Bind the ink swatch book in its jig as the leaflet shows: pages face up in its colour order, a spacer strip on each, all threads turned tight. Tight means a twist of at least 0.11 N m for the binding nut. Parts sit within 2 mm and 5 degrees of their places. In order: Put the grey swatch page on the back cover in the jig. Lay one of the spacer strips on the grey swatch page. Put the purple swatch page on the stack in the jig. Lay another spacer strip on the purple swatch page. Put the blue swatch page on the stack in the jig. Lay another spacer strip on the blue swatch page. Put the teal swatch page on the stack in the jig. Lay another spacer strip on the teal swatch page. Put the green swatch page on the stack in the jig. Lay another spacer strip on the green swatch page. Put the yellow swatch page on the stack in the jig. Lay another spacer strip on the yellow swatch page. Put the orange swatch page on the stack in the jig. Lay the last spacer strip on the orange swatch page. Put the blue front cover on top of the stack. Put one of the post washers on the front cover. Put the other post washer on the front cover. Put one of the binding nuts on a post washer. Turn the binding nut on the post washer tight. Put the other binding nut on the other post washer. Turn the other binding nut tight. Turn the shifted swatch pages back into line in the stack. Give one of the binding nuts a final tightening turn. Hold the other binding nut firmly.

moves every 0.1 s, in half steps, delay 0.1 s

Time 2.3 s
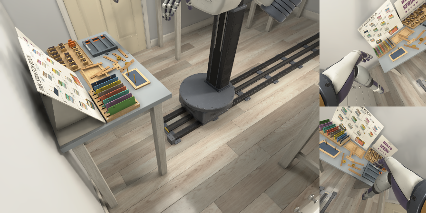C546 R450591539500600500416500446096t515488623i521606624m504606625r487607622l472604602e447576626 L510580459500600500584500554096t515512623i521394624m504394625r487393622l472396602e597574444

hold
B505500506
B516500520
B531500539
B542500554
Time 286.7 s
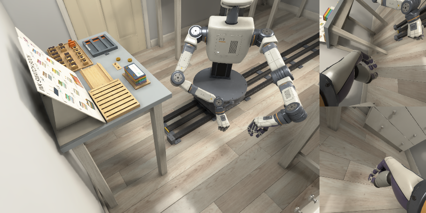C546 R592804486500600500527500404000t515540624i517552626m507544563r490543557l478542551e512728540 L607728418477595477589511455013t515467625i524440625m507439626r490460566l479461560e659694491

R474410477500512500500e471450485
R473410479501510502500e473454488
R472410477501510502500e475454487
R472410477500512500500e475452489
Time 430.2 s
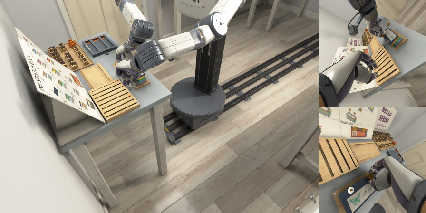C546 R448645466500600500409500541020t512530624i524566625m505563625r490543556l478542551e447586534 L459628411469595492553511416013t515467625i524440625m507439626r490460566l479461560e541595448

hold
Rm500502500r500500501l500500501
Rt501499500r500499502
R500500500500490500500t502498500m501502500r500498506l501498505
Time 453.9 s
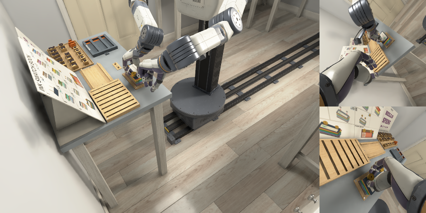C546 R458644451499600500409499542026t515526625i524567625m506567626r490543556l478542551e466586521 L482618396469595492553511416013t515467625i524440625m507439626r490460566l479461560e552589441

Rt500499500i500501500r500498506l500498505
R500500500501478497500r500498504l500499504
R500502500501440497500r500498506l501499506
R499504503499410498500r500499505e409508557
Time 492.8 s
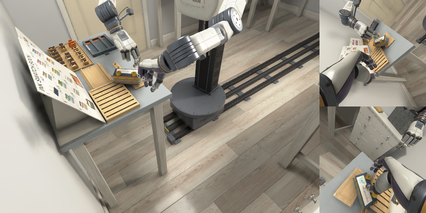C546 R458629456499600500559501419047t515516624i524577625m506577625r490540566l479539560e430582555 L482618396469595492553511416013t515467625i524440625m507439626r490460566l479461560e552589441

hold
hold
hold
hold
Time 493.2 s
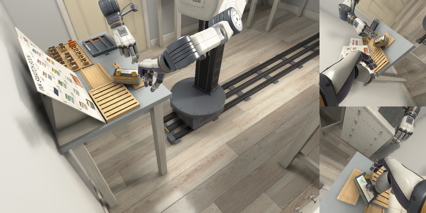C546 R458628457500600500552500415047t515516624i524577625m506577625r490540566l479539560e429581557 L482618396469595492553511416013t515467625i524440625m507439626r490460566l479461560e552589441

hold
hold
R498500501
Re500492500
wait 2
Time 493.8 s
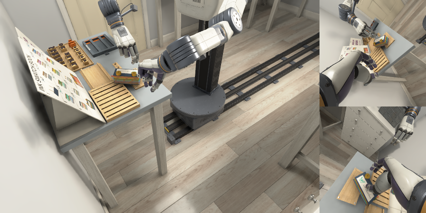C546 R457628457500600500552500415047t515516624i524577625m506577625r490540566l479539560e429580557 L482618396469595492553511416013t515467625i524440625m507439626r490460566l479461560e552589441

R494508501499516503500t500498500i500503500m500503500
R489518500495532504500t500486500i500515500m500515500
R485522500494540505500t500484500i500516500m500516500
R487522500494538505500
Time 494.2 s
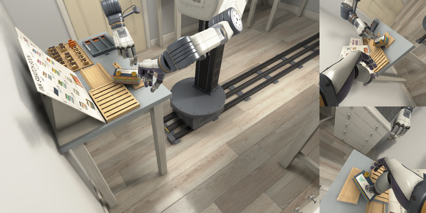C546 R455631457498600498537499407070t515505624i524590626m506590625r490540566l479539560e427578560 L482618396469595492553511416013t515467625i524440625m507439626r490460566l479461560e552589441

R485520500494538507500
R487522500494538507500
R487522500494538505500e501482502
R487522500495536504500e502488499
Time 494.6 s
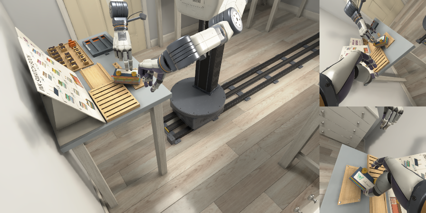C546 R452635457492600495510496401079t515499624i524594625m506594625r490540566l479539560e427575561 L482618396469595492553511416013t515467625i524440625m507439626r490460566l479461560e552589441

R491522500497528503500
R493522499497518503500
R495522498498510501500
R496522500
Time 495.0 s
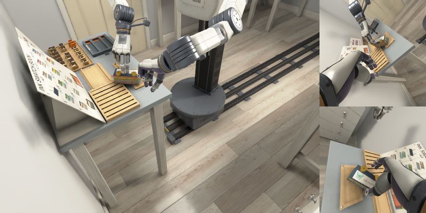C546 R450639457490599494496494400079t515499624i524594625m506594625r490540566l479539560e427576560 L482618396469595492553511416013t515467625i524440625m507439626r490460566l479461560e552589441

R497522499
R497520499
R499514498
hold
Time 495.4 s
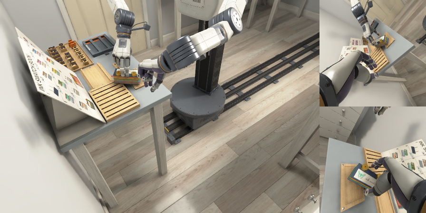C546 R450643457490599494495494400079t515499624i524594625m506594625r490540566l479539560e427579560 L482618396469595492553511416013t515467625i524440625m507439626r490460566l479461560e552589441

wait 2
R500502500
R500508500
R498512501
R497512499
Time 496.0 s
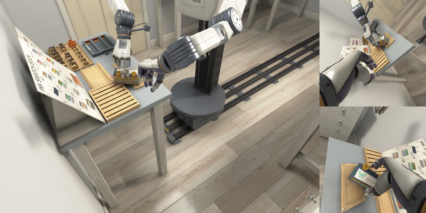C546 R450644456490599494496494400079t515499624i524594625m506594625r490540566l479539560e427580560 L482618396469595492553511416013t515467625i524440625m507439626r490460566l479461560e552589441

R497512499
R499512498498500501500
R500514500
R500512500
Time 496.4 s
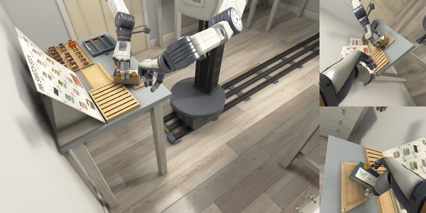C546 R450647456489599493495493400079t515499624i524594625m506594625r490540566l479539560e427581559 L482618396469595492553511416013t515467625i524440625m507439626r490460566l479461560e552589441

R500510500
hold
hold
hold
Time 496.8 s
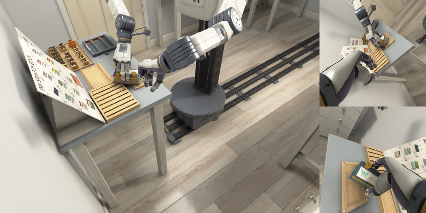C546 R450648456490599493495493400079t515499624i524594625m506594625r490540566l479539560e427582559 L482618396469595492553511416013t515467625i524440625m507439626r490460566l479461560e552589441

Rt500514500i500489500m500488500
hold
Rt500513500i500489500m500488500
Rt500510500i500489500m500490500
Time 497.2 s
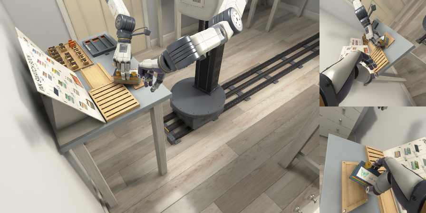C546 R450648456489599493495493400056t515512624i524583626m506583625r490540566l479539560e427582559 L482618396469595492553511416013t515467625i524440625m507439626r490460566l479461560e552589441

Rt501504500i500499500m500498500r500501499
Rt501512499i499497500m500496499r500500497l500500498
Rt502520497i499494499m500493498
Rt501519497i499492499r500500497l501500497
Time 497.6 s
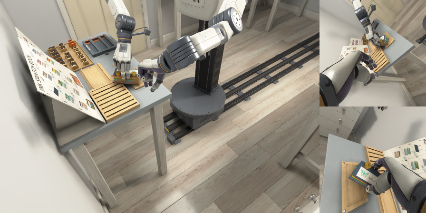C546 R450648456489599493495493400053t515514624i523582626m506582625r490540564l479539558e427582559 L482618396469595492553511416013t515467625i524440625m507439626r490460566l479461560e552589441

Rt501521497i499489499m500488498r500500497
Rr500500497l501501497
Rr500500497
Rr500500497l500500498
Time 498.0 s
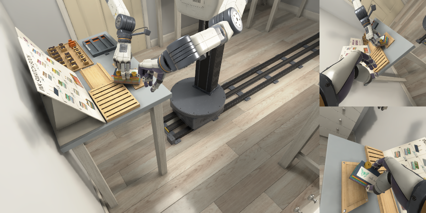C546 R450648456489599493496493400052t515514624i523581626m506581625r491540560l479540555e427582559 L482618396469595492553511416013t515467625i524440625m507439626r490460566l479461560e552589441

Rr500500497l500500498
hold
hold
Rr499501499l500501498
hold
hold
Rt500521497i500490499r500501499l500501499
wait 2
R498494501503500497500r500502499
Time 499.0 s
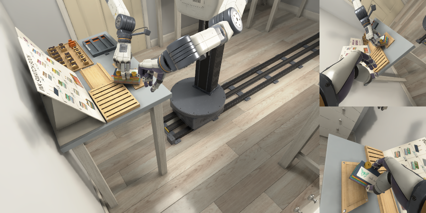C546 R450648456489599493495493400052t515514624i524581626m506581625r490541556l478542551e427582559 L482618396469595492553511416013t515467625i524440625m507439626r490460566l479461560e552589441

R500486500503500492500
R500480500502504490500e501484497
R503480501503508492500
R506486504502518495500
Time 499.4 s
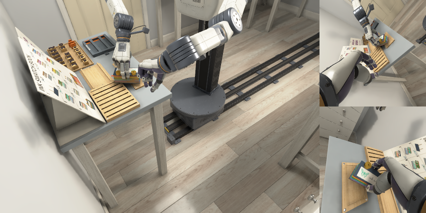C546 R450646456494600495493495400052t514514624i524581626m506581626r490543556l478542551e427579559 L482618396469595492553511416013t515467625i524440625m507439626r490460566l479461560e552589441

R510492507502526495500
R512496508500530496500
R512498508499532498500
R512502508500532500500
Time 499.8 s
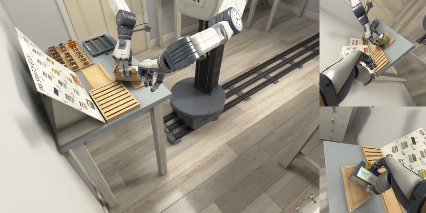C546 R451645458497600497475496403052t514514624i524581626m506581626r490543556l478542551e428580558 L482618396469595492553511416013t515467625i524440625m507439626r490460566l479461560e552589441

R512500508502532499500
R512502508501530497500e510496482
R510504507499530498500
R508504507500532500500t502521497
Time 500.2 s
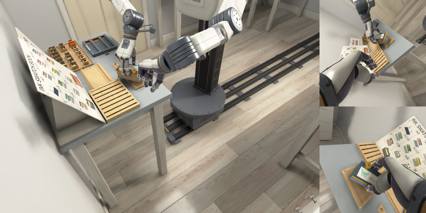C546 R454645459498600498454497411052t514514624i524581626m506581626r490543556l478542551e430580555 L482618396469595492553511416013t515467625i524440625m507439626r490460566l479461560e552589441

R510504507500532500500
R509506505500532500500
R509506505502530499500
R507506506502532499500
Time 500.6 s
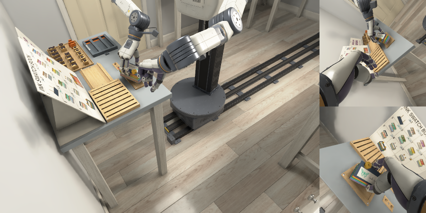C546 R455647461498600498435497424052t514514625i524581626m506581626r490543556l478542551e432581551 L482618396469595492553511416013t515467625i524440625m507439626r490460566l479461560e552589441

R509506505501532502500e520500471
R506508504501532502500e517502475
R508506503500528500500e516504477
R505502502500518500500
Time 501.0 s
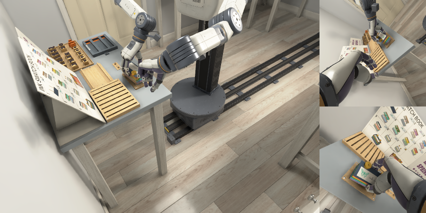C546 R457648462497600499420497440052t515514625i524581626m506581626r490543556l478542551e436582546 L482618396469595492553511416013t515467625i524440625m507439626r490460566l479461560e552589441

hold
hold
hold
hold
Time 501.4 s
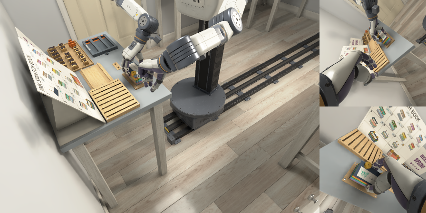C546 R457648462497600499417497445052t515514625i524581626m506581626r490543556l478542551e436582545 L482618396469595492553511416013t515467625i524440625m507439626r490460566l479461560e552589441

R500500500501502502500
R500502500499502503500
R501504497499502503500t503521496
R502504499499502503500
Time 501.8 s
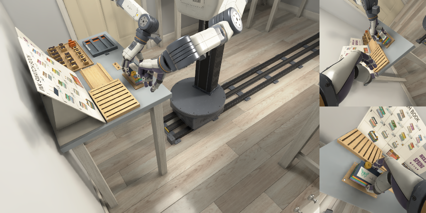C546 R457649462496600499416496445052t515514625i524581626m506581626r490543556l478542551e437583545 L482618396469595492553511416013t515467625i524440625m507439626r490460566l479461560e552589441

R502504499
R500504500
R500504500
R500506500
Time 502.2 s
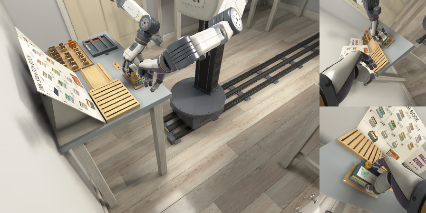C546 R457650461495600499416495446052t516514624i524581626m506581626r490543556l478542551e437583544 L482618396469595492553511416013t515467625i524440625m507439626r490460566l479461560e552589441

hold
R500500500
hold
Rt500521496
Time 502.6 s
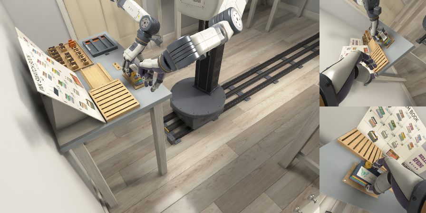C546 R458650462495600499416495446052t516514624i524581626m506581625r490543556l478542551e437583544 L482618396469595492553511416013t515467625i524440625m507439626r490460566l479461560e552589441

hold
hold
hold
hold
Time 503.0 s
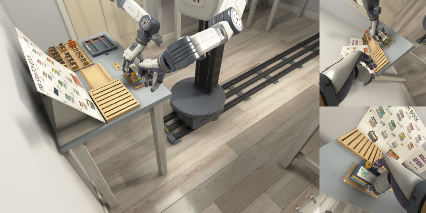C546 R458650462495600499416495446052t515514624i524581626m506581625r490543556l478542551e437583544 L482618396469595492553511416013t515467625i524440625m507439626r490460566l479461560e552589441

R500500500
R500498500
hold
R500498500500498500500
R501500502500496500500
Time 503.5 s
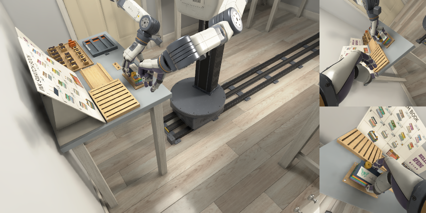C546 R458650462495600499416495446052t515514624i524581626m506581626r490543556l478542551e437583544 L482618396469595492553511416013t515467625i524440625m507439626r490460566l479461560e552589441

hold
R501502502
R500504500
R500506500
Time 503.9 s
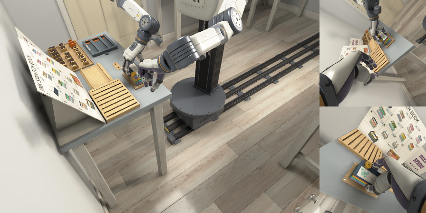C546 R458650462495600499417495445052t515514624i524581626m506581625r490543556l478542551e437583545 L482618396469595492553511416013t515467625i524440625m507439626r490460566l479461560e552589441

R500506500
R500508500
hold
R499500498500500500500
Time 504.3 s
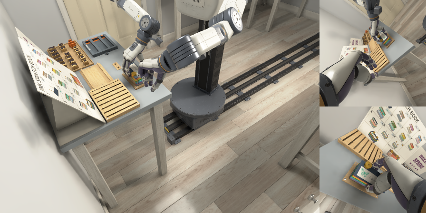C546 R458650462494600498417494445052t515514624i524581625m506581625r490543556l478542551e437583545 L482618396469595492553511416013t515467625i524440625m507439626r490460566l479461560e552589441

R500500500502500499500
hold
hold
hold
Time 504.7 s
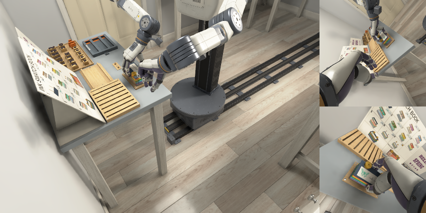C546 R458650462495600499417495445052t515514624i524581625m506581625r490543556l478542551e437583545 L482618396469595492553511416013t515467625i524440625m507439626r490460566l479461560e552589441

hold
hold
R500500500
hold
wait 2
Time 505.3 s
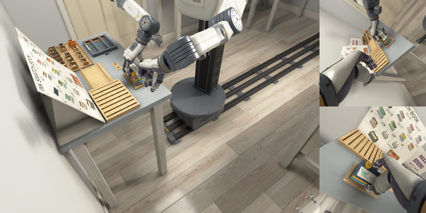C546 R458650462495600499417495445052t515514624i524581625m506581625r490543556l478542551e437583545 L482618396469595492553511416013t515467625i524440625m507439626r490460566l479461560e552589441

R503500501
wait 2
R500502500
R500504500
R500506500
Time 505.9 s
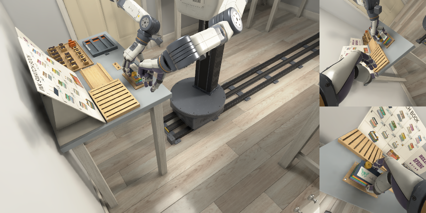C546 R458650462495600499417495445052t515514624i524581625m506581625r490543556l478542551e437583545 L482618396469595492553511416013t515467625i524440625m507439626r490460566l479461560e552589441

hold
R500508500
hold
hold
R500506500
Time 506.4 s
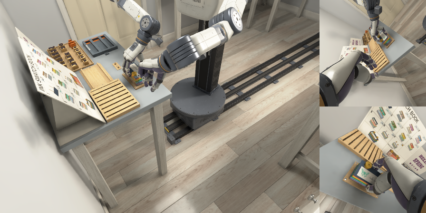C546 R458650462494600498417494445052t515514624i524581625m506581625r490543556l478542551e437584545 L482618396469595492553511416013t515467625i524440625m507439626r490460566l479461560e552589441

R500504500
R499502498
R499502498502500499500
R500502500501500502500
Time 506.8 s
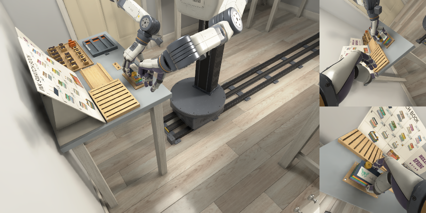C546 R458650462494600499417495445052t515514624i524581625m506581625r490543556l478542551e437583544 L482618396469595492553511416013t515467625i524440625m507439626r490460566l479461560e552589441

R500502500499500503500
R503502501498500505500
R503504501497500503500
hold
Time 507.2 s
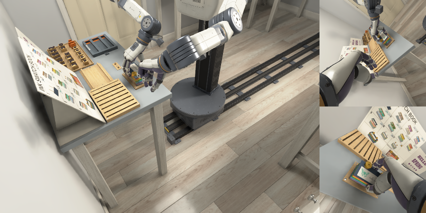C546 R458650462491600497417491445051t515514624i524581625m506581626r490543556l478542551e437583544 L482618396469595492553511416013t515467625i524440625m507439626r490460566l479461560e552589441

R501502502
R503502501501500502500
R503502501
R503502501
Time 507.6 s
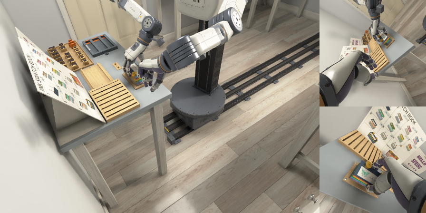C546 R458650462490600497417491445051t515515624i524581625m506581626r490543556l478542551e437584544 L482618396469595492553511416013t515467625i524440625m507439626r490460566l479461560e552589441

R503502503
hold
hold
Rt501519497i499488499m500487497
hold
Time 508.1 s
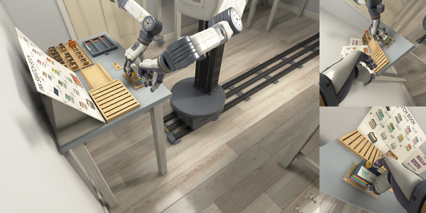C546 R458650462490599497417490445051t515515624i524582626m507581626r490543556l478542551e437584544 L482618396469595492553511416013t515467625i524440625m507439626r490460566l479461560e552589441

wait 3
R502502499
hold
hold
R502504499501498497500
hold
R502504499501500497500
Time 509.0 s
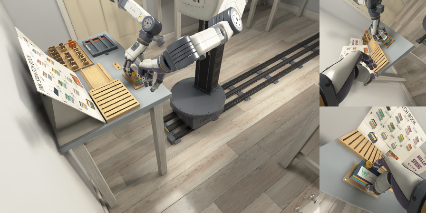C546 R458650462491600498417492445051t515515624i524582626m507581626r490543556l478542551e437584544 L482618396469595492553511416013t515467625i524440625m507439626r490460566l479461560e552589441

R502506499
R502506499501500497500
hold
R503506501
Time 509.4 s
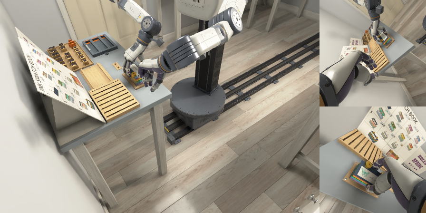C546 R458650462493600498417493445051t515515624i524582626m507581626r490543556l478542551e437584544 L482618396469595492553511416013t515467625i524440625m507439626r490460566l479461560e552589441

R503506501502498499500
hold
hold
R502506499
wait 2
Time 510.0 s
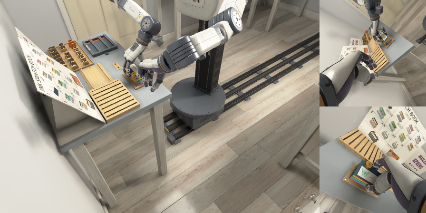C546 R458650462493600499417493445051t515515624i524581626m507581626r490543556l478542551e437584544 L482618396469595492553511416013t515467625i524440625m507439626r490460566l479461560e552589441

hold
hold
R500500500500500500500
hold
hold
hold
R500498500
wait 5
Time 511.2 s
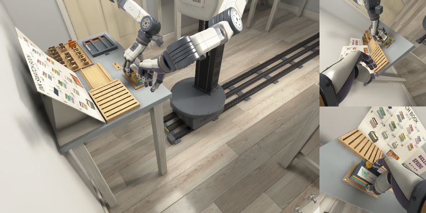C546 R458650462493600499417494445051t515514624i524581626m507581626r490543556l478542551e437584544 L482618396469595492553511416013t515467625i524440625m507439626r490460566l479461560e552589441

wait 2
R500500500t501516498i499492499m499490497
Rt500506500i500497500m500496499
Rt500499500i500501500m500501500
Rt500497500i500503500m500503500
Rt500496500i500505500m500505500
Rt500488500i500511500m500511500r500499502l500499501
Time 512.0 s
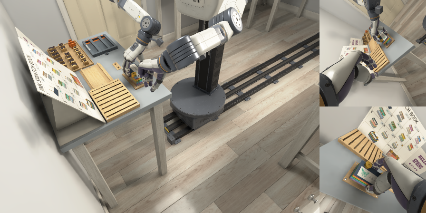C546 R458650462493600499417493445057t515512624i524583626m506583626r490543556l478542551e437584544 L482618396469595492553511416013t515467625i524440625m507439626r490460566l479461560e552589441

Rt500490500i500508500m500508500r500498506l500498505
Rt500494500i500504500m500504500r500499505l500499504
Rr500499503l501499506
Ri500499500r500498503
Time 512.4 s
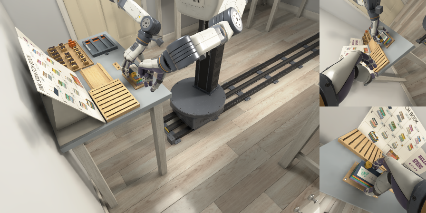C546 R458650462493600499417493445075t515502624i524592626m506592626r490541561l478540555e437584544 L482618396469595492553511416013t515467625i524440625m507439626r490460566l479461560e552589441

Rr500498503l501499504
Rr500499503l500500502
Rl500500501
R502504499r500501501
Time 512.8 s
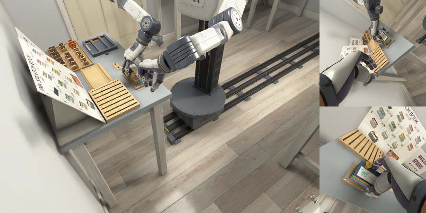C546 R458650462493600499417493445075t515502624i524591626m506592626r490539565l479539559e437584544 L482618396469595492553511416013t515467625i524440625m507439626r490460566l479461560e552589441

R502508499r500501501
Rr500501501
hold
R500494500
